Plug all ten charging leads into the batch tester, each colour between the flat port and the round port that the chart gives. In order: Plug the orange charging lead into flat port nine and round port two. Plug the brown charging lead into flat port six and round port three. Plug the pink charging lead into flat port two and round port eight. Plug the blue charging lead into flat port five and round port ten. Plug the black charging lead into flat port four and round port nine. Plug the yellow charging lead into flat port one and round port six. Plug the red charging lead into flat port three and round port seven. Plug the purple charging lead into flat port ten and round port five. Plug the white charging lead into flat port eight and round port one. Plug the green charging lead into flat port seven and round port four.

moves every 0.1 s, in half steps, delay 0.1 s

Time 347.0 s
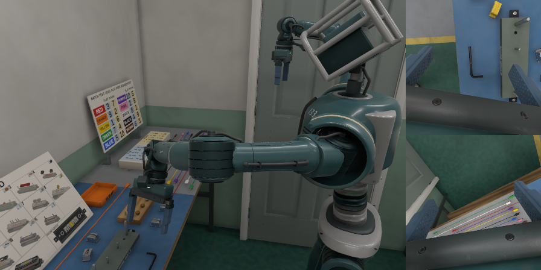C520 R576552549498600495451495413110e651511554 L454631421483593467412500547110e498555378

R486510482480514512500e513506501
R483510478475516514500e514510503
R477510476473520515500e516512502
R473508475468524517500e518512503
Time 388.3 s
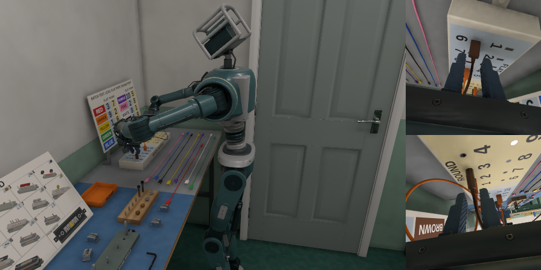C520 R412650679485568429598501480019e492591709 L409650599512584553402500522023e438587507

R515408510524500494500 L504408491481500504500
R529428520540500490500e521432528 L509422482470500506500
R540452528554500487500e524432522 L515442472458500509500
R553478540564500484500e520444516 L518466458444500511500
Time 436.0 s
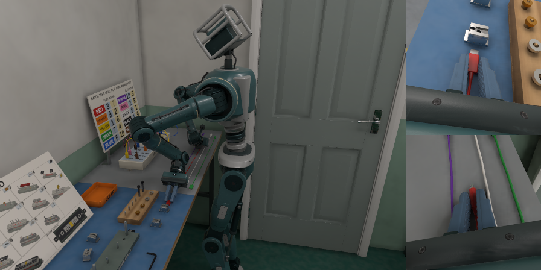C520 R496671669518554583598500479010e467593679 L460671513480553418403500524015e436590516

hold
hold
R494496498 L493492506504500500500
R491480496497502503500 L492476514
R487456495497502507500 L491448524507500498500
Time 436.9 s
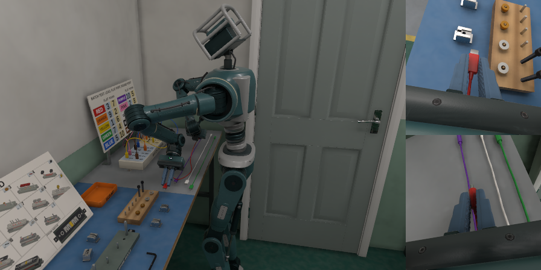C520 R489653666511562577595515474010e466578685 L454651525482568429403499524015e434572509

R438414493479514550500e522402547 L456424590538500489500e505456481
R429422496478518552500 L450436596538500489500e510438485
R419430499473520552500 L444444601540500490500e506436500
R411438502469522552500 L441448608540500492500
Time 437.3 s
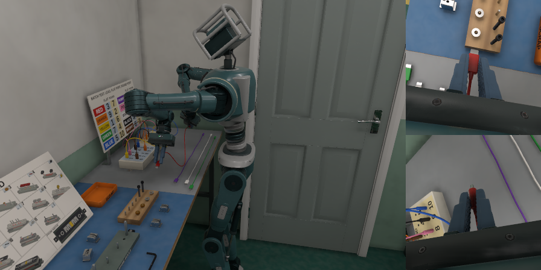C520 R476637665496575566582540459010e470563694 L445638543487585449403499523015e436561505

R406446504467524552500 L440456610538500491500
R403458506464526548500 L436464610538500491500
R403466506461526545500 L433468611538500491500
R407476507460526542500 L434474614538500491500
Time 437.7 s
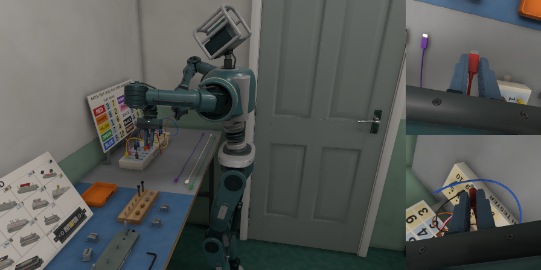C520 R455626665477586546554551433010e485553707 L431628568494597475403499523015e436555508

R412486507456528541500 L434480616540500492500
R419498505453528538500e548522531 L432488615542500491500e487522538
R426508503453528533500e542524525 L432496615545498489500e486528537
R439520502453526527500 L434506614549498489500e489546534
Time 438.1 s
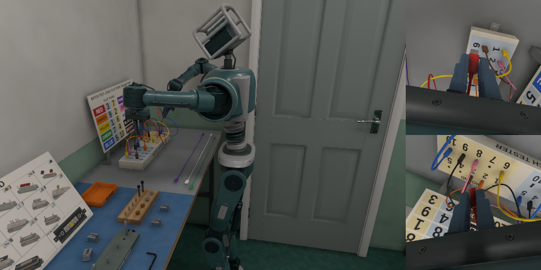C520 R436624666459588523523535409010e497556716 L415624593501600506403500523015e433558517

R450534502455524523500 L437516608552500488500e490560532
R463552501462520520500 L445536592550500487500e495568530
R477566500473514513500 L457556573543498489500
R487578499483508506500 L472578549531498493500
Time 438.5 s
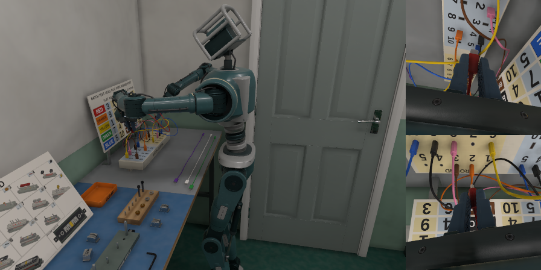C520 R426632667447585504504507400010e503564719 L402628615510590542402500522015e430570525

R494580500490504503500e493530497 L485590527519498496500
R498572499 L496590511509500499500
R501558498499500502500 L499578502
R503542499 L503558499500500500500
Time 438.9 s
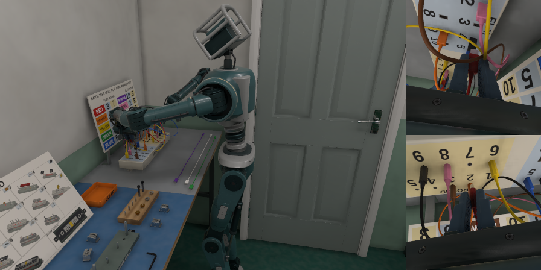C520 R425648666446584500501500400010e502572719 L399646621512584553402500522015e432584529

R502526501 L503538499
R500512500 L503522497
hold
hold
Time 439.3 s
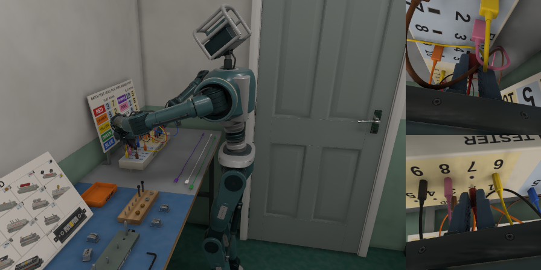C520 R425653667445584500501500400010e501575718 L399653621511584553402499522015e433589531

L501502498
hold
hold
hold
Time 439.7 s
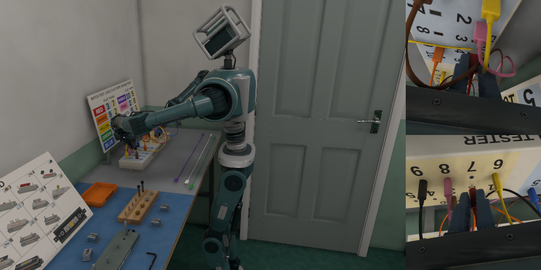C520 R425653666445584500501500400010e501575718 L399653621512584553402500522015e433589531

hold
hold
hold
hold
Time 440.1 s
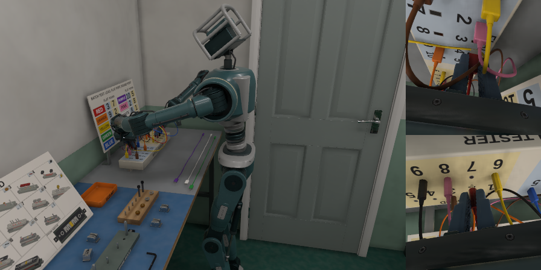C520 R425653666445584500501500400010e501575718 L399653621512584553402500522015e433589531

hold
R500506500 L500506500
R501510498 L500512500
R499512497 L500514500
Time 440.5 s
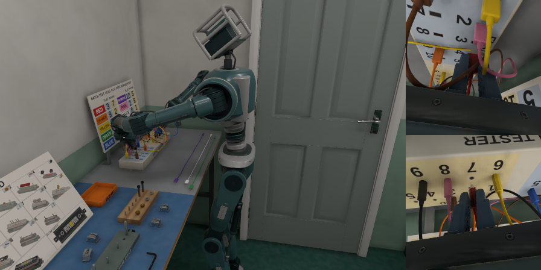C520 R425654666445584500501500400010e501576718 L399654620512584553402500522015e433589531

R498512499 L500514500
R500512500 L500514500
R502514501 L500516500
R500516500 L501520498
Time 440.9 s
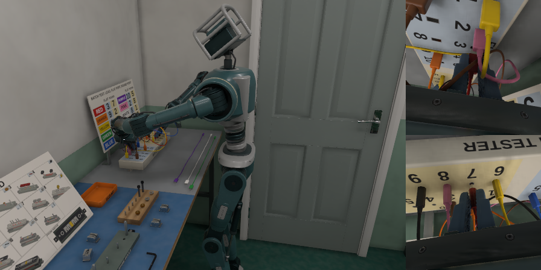C520 R425656666445584500501500400010e500577718 L399656621512584553402500522015e433591531

R500522500 L500526496
R502530501 L500536496
R504540501 L498546493
R504536501 L498548493
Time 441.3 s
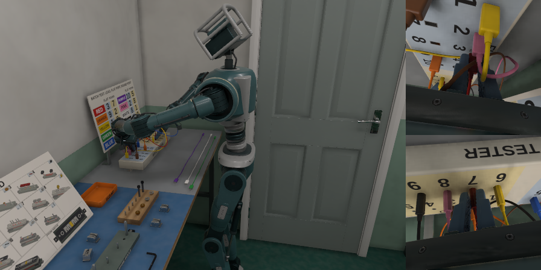C520 R425659666443582500501501400010e500580717 L399658621511583554402499522015e434593532

R504532501 L498542493
R502518501e491494496 L500528496
R500506500 L499514497
R500504500 L499512497
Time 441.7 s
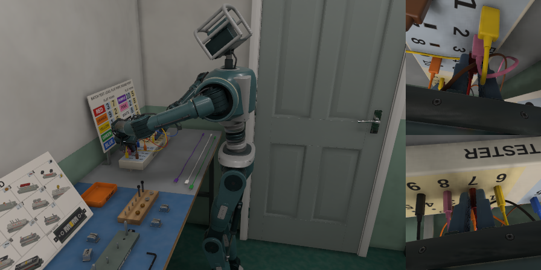C520 R425659666443582500501500400010e500579717 L399658621511583554402499522015e434593532

R500502500
hold
hold
hold
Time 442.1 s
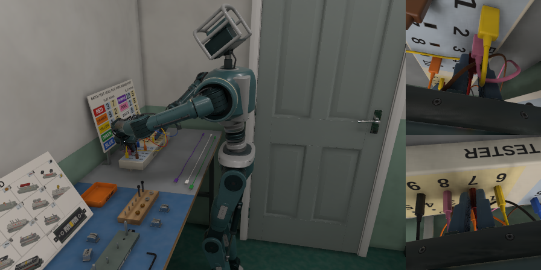C520 R425659666445583500501500400010e500578717 L399658621512584554402500522015e434593532

L498504499
L496496499
hold
hold
L500500500500500500500
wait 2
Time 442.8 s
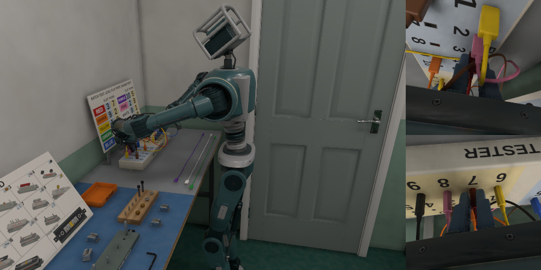C520 R425659666445583500501500400010e500578717 L399658621512584553402500522015e434592532

hold
L500500500500500500510
L500500500500500500507
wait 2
L500502500495500502500
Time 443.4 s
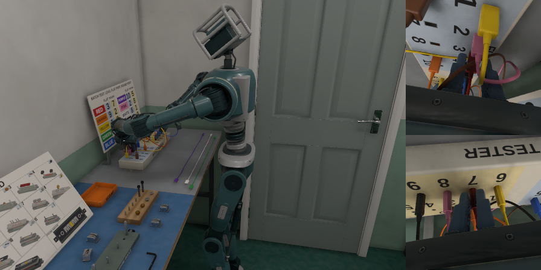C520 R425659666445583500501500400010e500578717 L399658621512584553402500522022e434592532

L499500502481498505500
L500498504469498507500
L500498504462500509500
L502500505462500509500
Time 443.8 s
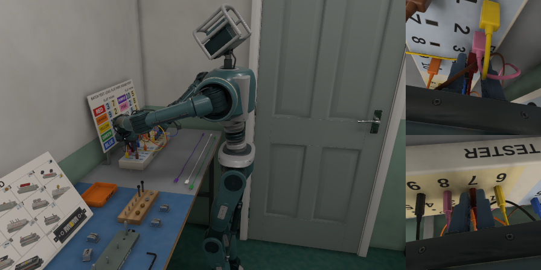C520 R425659666445583500501500400010e500578717 L399658621509591541402500521022e433588537

L500500504467500507500
L501500503476500506500
hold
L500500500497500501478
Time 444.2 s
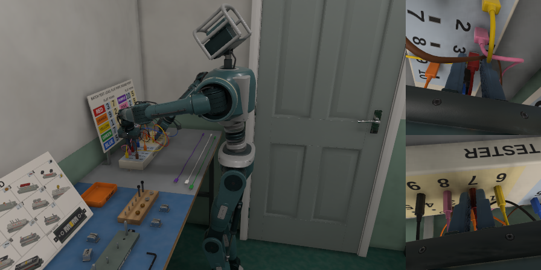C520 R425659666445583500501500400010e500578717 L400657622504598518402500521022e432583549

hold
hold
hold
hold
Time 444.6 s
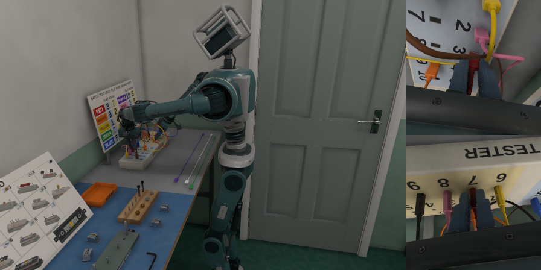C520 R425659666445583500501500400010e500578717 L399657622503598517402500521015e432583549

hold
hold
hold
L502502501
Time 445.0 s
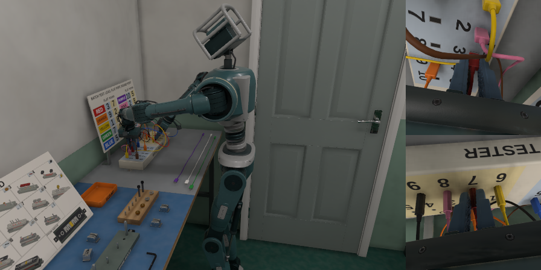C520 R425659666445583500501500400010e500578717 L399657622503598517402500521015e432583549

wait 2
L502514501
L502526501
L502536501
L502544501
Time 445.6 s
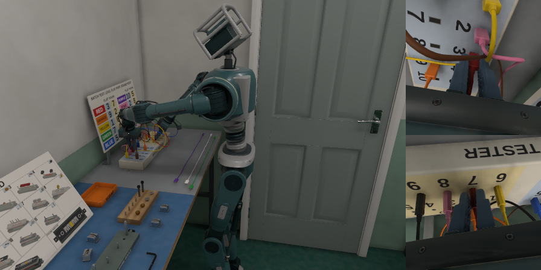C520 R425659666445583500501500400010e499578717 L399658622503598517402499521015e432583549

L502542501
L502540501
L502524501e500504504
L502510501e497494501
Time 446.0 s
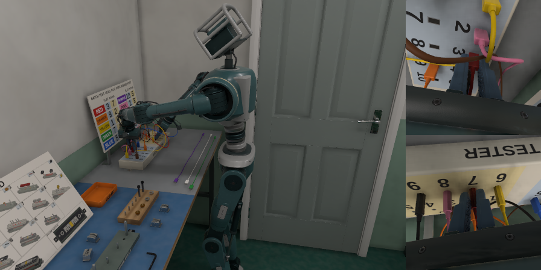C520 R425659666444583500501500400010e499578717 L399658622503598518402500521015e433583550

L502506501
hold
hold
L500500500
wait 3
